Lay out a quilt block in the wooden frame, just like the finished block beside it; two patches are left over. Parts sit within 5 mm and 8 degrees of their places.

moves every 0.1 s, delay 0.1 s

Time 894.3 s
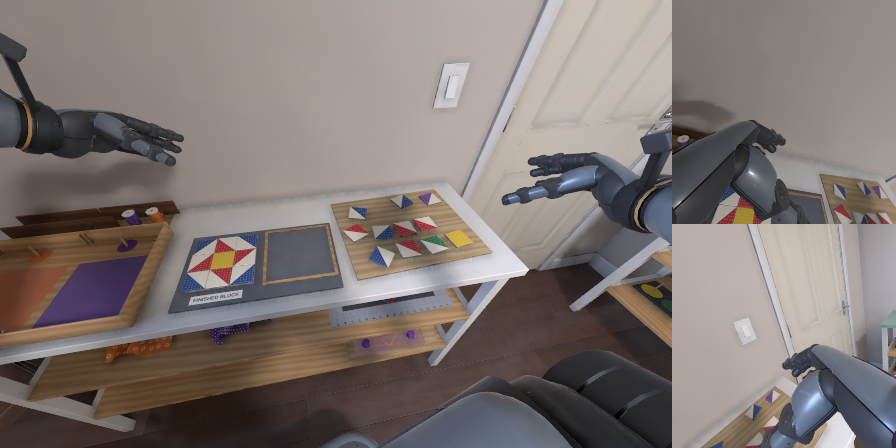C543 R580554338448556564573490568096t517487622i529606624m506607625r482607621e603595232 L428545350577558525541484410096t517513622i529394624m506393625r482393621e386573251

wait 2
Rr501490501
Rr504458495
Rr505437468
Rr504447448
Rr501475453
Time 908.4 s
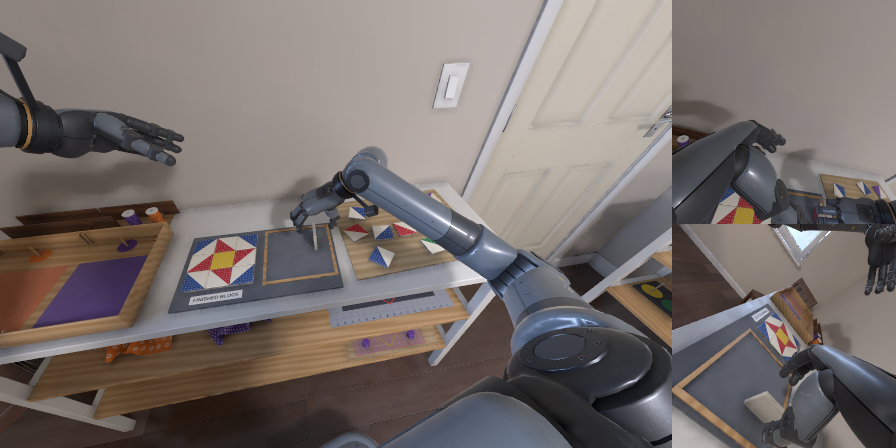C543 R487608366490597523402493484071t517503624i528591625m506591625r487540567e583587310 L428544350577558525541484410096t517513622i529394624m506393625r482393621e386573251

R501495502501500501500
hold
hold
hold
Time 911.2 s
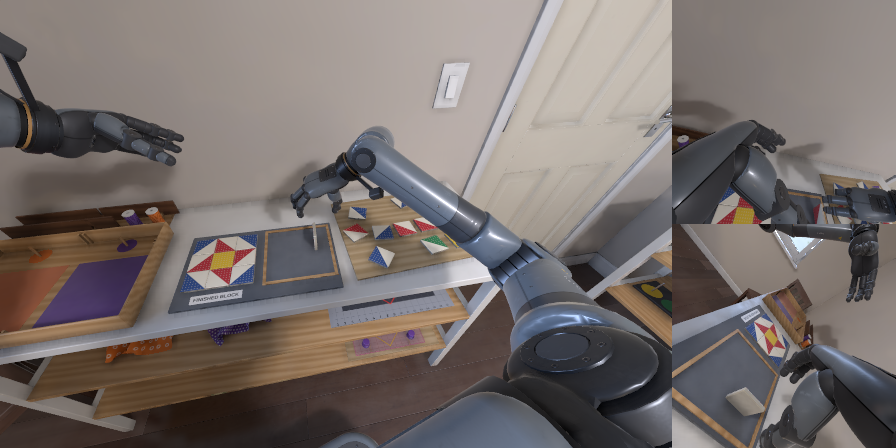C543 R488600369490596525401494484069t517504624i527588625m506590625r487540567e582584313 L428545350577558525541484410096t517513622i529394624m506393625r482393621e386573251

R495528497500502496500t500510500i499488500m500488500
R497525498t500510500i499488500m500488500
R498522499501500499500t500509500i500495500m500489500
R500517500501500499500t500509500i500495500m500494500
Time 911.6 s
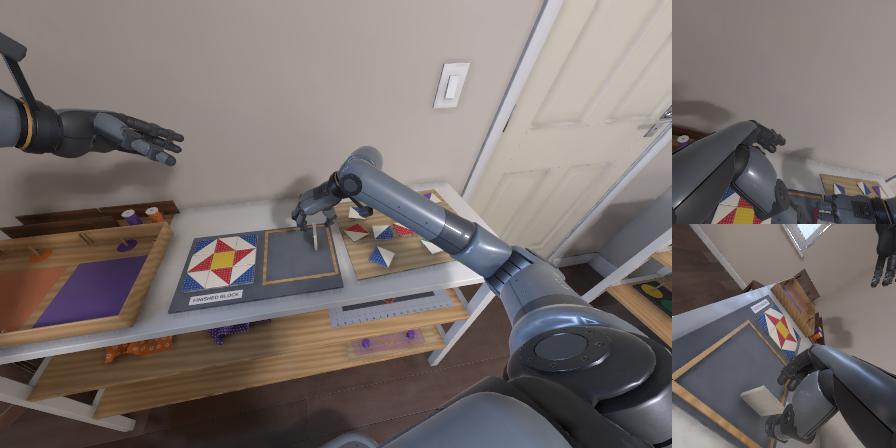C543 R486612368496597525401499486041t517516624i526573625m506575625r487540567e581587312 L428545350577558525541484410096t517513622i529394624m506393625r482393621e386573251

R500513500t500500499i500498500m500498500
R500509500t500504499i500494500m500497499r500500498
R500505500t500503500i500499500m500499500r500500499
R500502500t500503500m500498499
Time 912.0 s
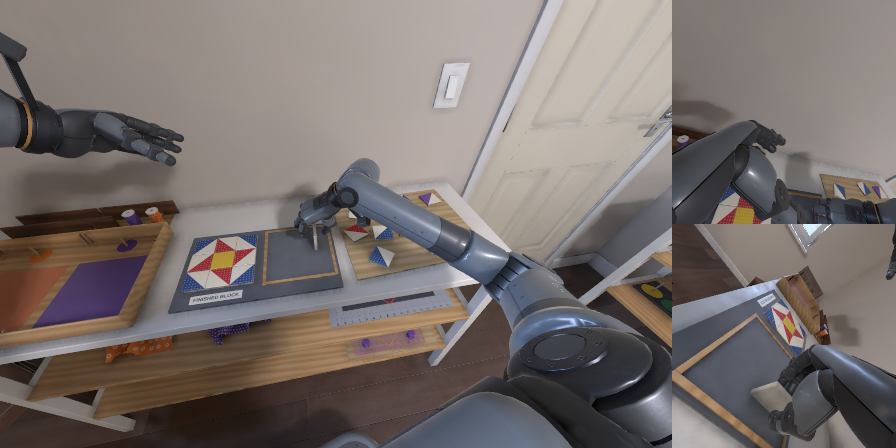C543 R486618368496596526401500486030t517522623i525568625m506569625r487540567e581589311 L428545350577558525541484410096t517513622i529394624m506393625r482393621e386573251

Rt500500501m500501500r500500501
Rt500501500i500499500m500499500
Rt500505499i500497499m500498499r500500499
Rt500502500i500500501m500500501r500500501
Ri500501500m500501500
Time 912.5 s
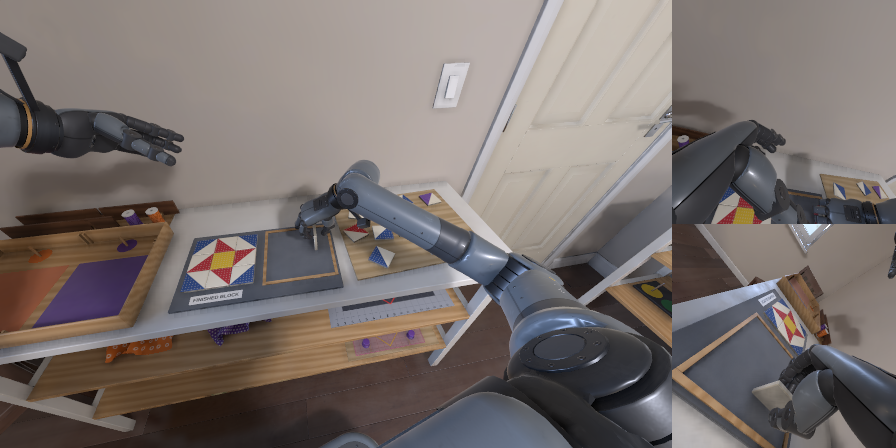C543 R486619368496596526401500486025t517525623i525566624m506567624r487540566e581589311 L428545350577558525541484410096t517513622i529394624m506393625r482393621e386573251

Rr500500501
hold
Rt500503500i500497500m500497500
Rt500506500i500496500m500496500
R500499500i500496500m500496500
Rt500505500i500495500m500495500
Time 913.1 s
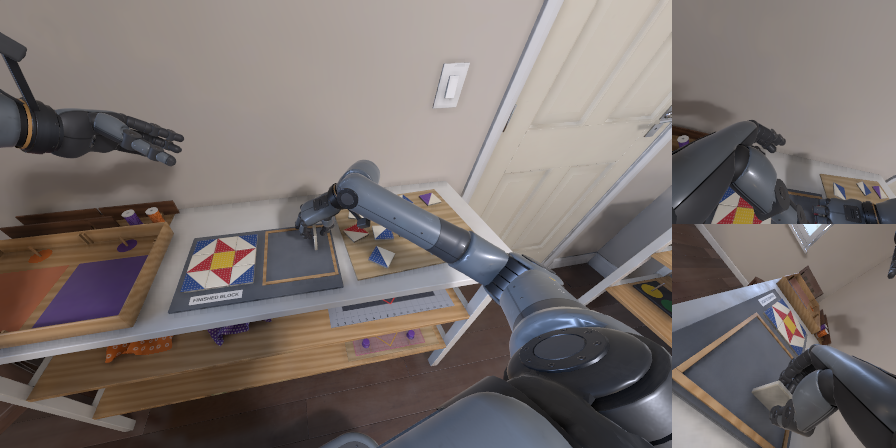C543 R486618368496596526401500486020t517529624i525565625m506565624r487540567e581589311 L428545350577558525541484410096t517513622i529394624m506393625r482393621e386573251

Rt500505500i500495500m500495500
Rt500505500i500495500m500495500
Rt500505500i500495500m500495500
Rt500505500i500495500m500495500
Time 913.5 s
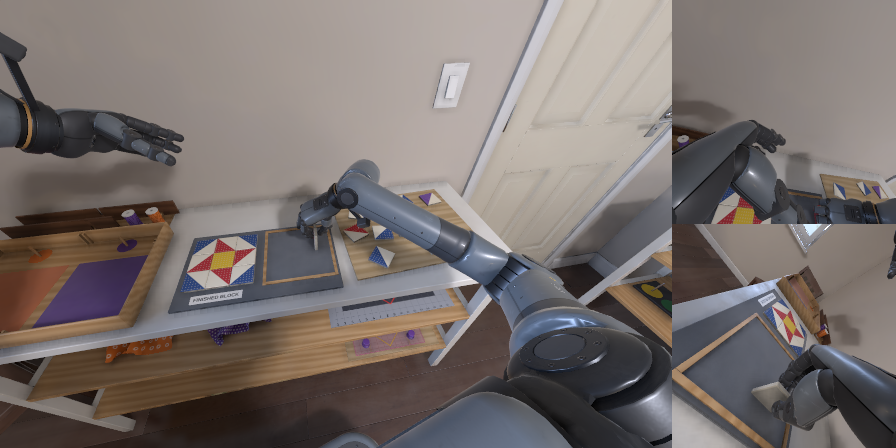C543 R486618368496596526401500486008t517535624i525559625m506560624r487540567e581589311 L428545350577558525541484410096t517513622i529394624m506393625r482393621e386573251

Rt500500499i500499500m500498500
Rt501505498i500498499m500499499r500500499
Rt501508497i500498498m500498498r500500497
Ri500497499
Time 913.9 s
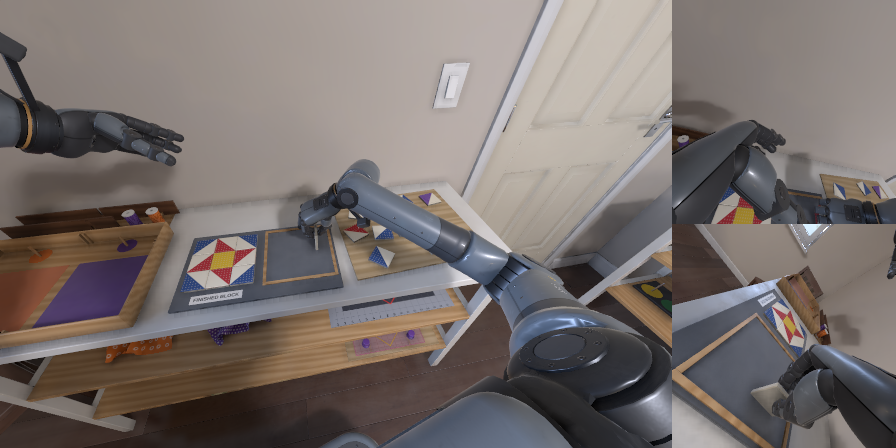C543 R486618368496596526401500486005t517536624i524557625m506557625r487540567e581589311 L428544350577558525541484410096t517513622i529394624m506393625r482393621e386573251

Rr500500497
Ri500496499r500500497
R500499499499500503500t500505499r500500497
R500498499499500507500r500500497
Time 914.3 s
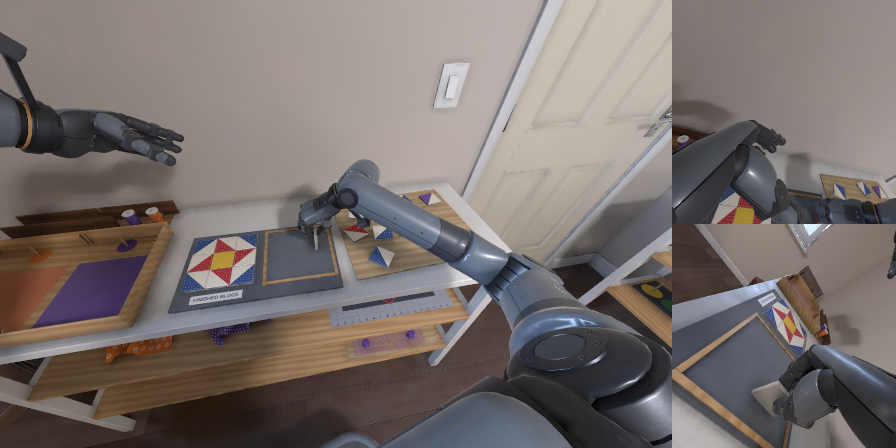C543 R486618368496596526401500486003t517538623i524558625m506557624r487540563e581589311 L428545350577558525541484410096t517513622i529394624m506393625r482393621e386573251

R498497498499500511500
R495498497498500514500t501506498r500501498
R492500496498500515500
R490501495498500515500
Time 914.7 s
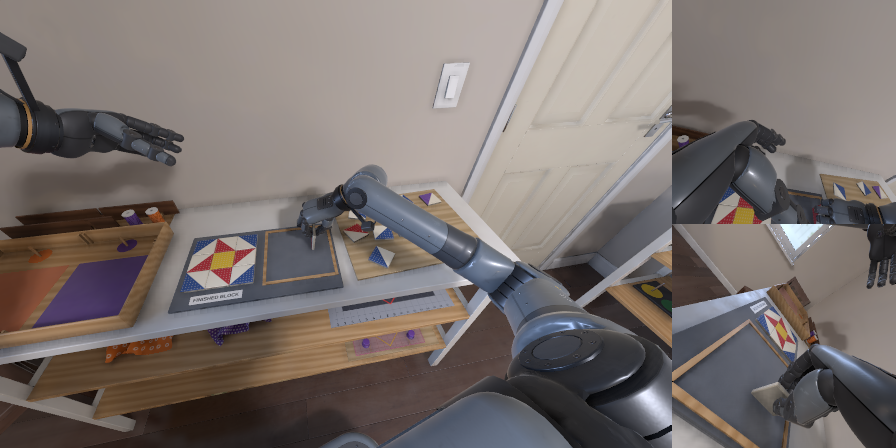C543 R484617367482595524402484487003t517537623i524557625m506557624r487541560e583592307 L428544350577558525541484410096t517513622i529394624m506393625r482393621e386573251

R489502495498500515500r500501498
R490503495498500514500
R493504496499500512500
R495504497499500509500
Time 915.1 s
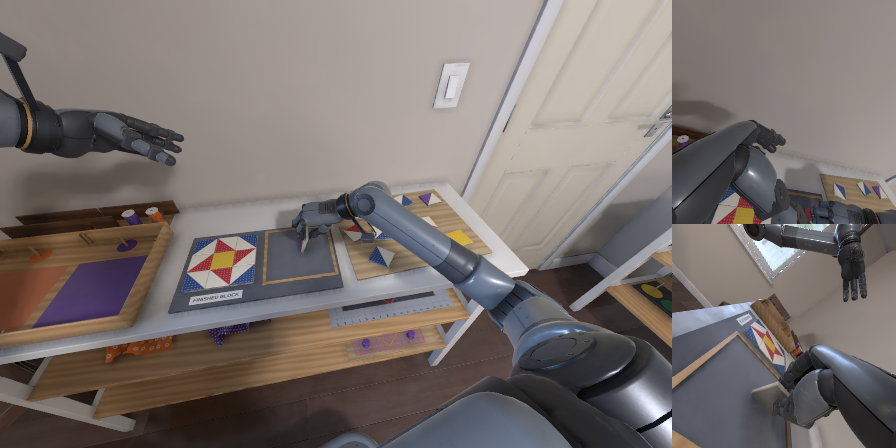C543 R479618365461590521408463487003t517538623i524557625m506557624r487542558e583599301 L428545350577558525541484410096t517513622i529394624m506393625r482393621e386573251

R497503499499500506500
R499503500500500504500
hold
hold
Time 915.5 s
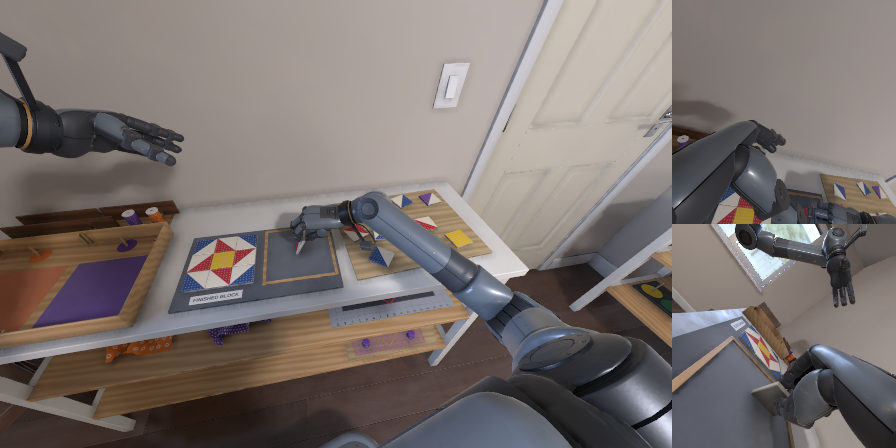C543 R477619364452585520413453488003t517538623i524557625m506557624r487542558e582602298 L428545350577558525541484410096t517513622i529394624m506393625r482393621e386573251

hold
Rt501504499i500498499
Rt500501500i500499500m500499500
Rt500499500i500501500m500501500
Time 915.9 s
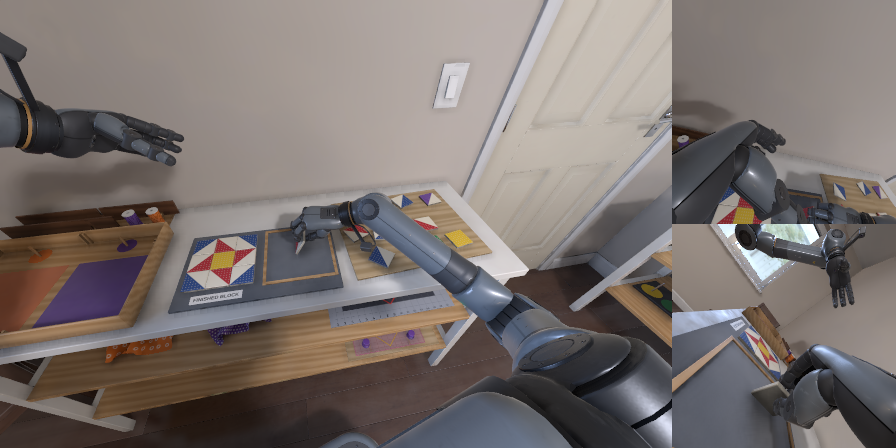C543 R477619364451585520413453488004t517537623i524557624m506557624r487542558e582602297 L428545350577558525541484410096t517513622i529394624m506393625r482393621e386573251

Rt500499500i500501500m500502500
Rt500498500i500502500m500502500
Rt500498500i500503500m500503500
Rt500494500i501506500m500506500r500499501
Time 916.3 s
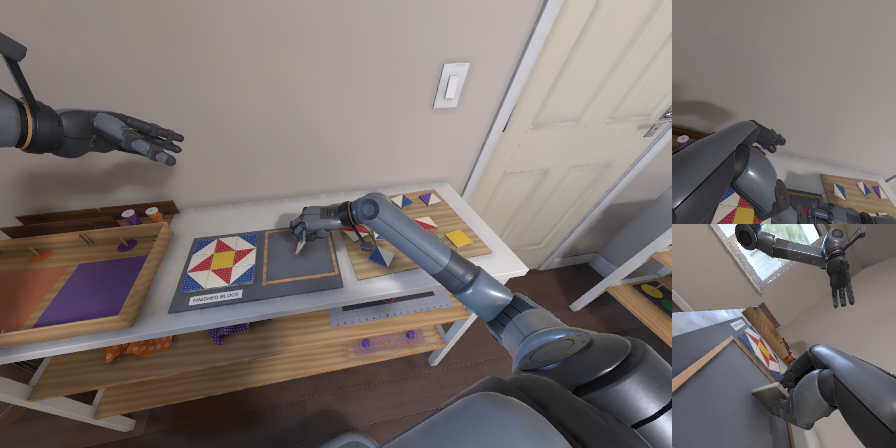C543 R477619364451585520413453488008t517535624i525559625m506559624r487542558e582602298 L428545350577558525541484410096t517513622i529394624m506393625r482393621e386573251

Rt500489500i501511500m500511500r500499505
Rt500484500i501515500m500515500
Rt500482500i502517500m500517500r500499506
Rt500481500i502517500m500518500r500499505
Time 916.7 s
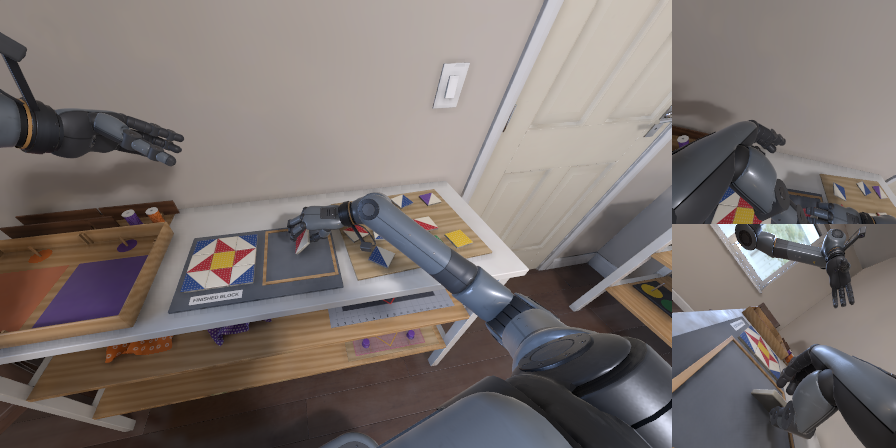C543 R477619364451585520413453488033t517523624i526572625m506573624r487541562e582602298 L428545350577558525541484410096t517513622i529394624m506393625r482393621e386573251

Rt500481500i502518500m500518500
Rt500483500i502516500m500516500
hold
hold
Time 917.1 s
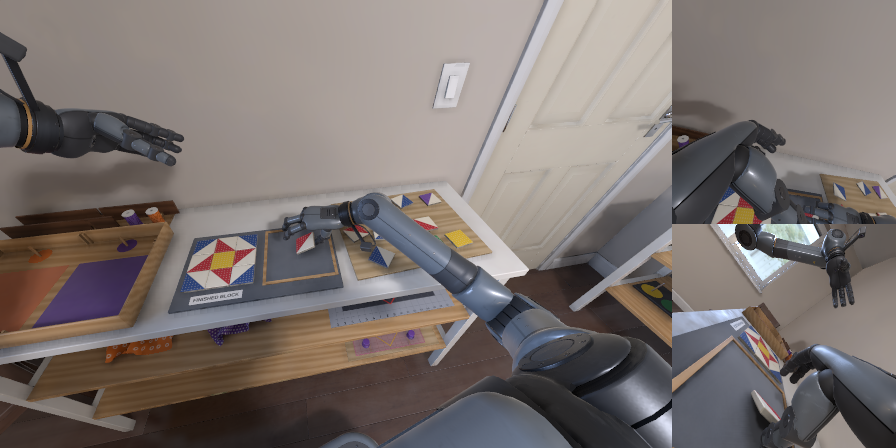C543 R477619364451585520413453488077t516500624i528594625m506594625r487540566e582602298 L428545350577558525541484410096t517513622i529394624m506393625r482393621e386573251

hold
hold
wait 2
R500501499500500498500
R500502499500500496500
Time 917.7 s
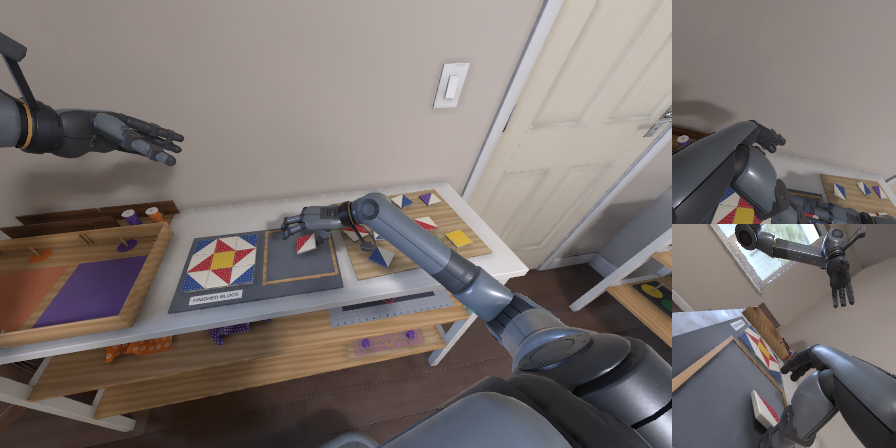C543 R477619364451585520413453488083t516497624i528596625m506597624r487540566e582602298 L428545350577558525541484410096t517513622i529394624m506393625r482393621e386573251

R500502500500500495500
R501503500501500494500
R501504500501500493500
R501505500501500493500
